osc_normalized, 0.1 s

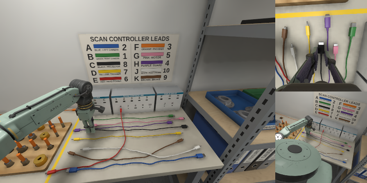R 682 193 29, 0 3 -100, 100 -6 0, 19. Base. Camera 246 -10 490, 86 -10 -49, -11 -99 0

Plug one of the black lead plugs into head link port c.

[0.011, -0.009, 0.060, 0.000, -0.002, -0.164, 1.00, 0.000, 0.000, 0.000]
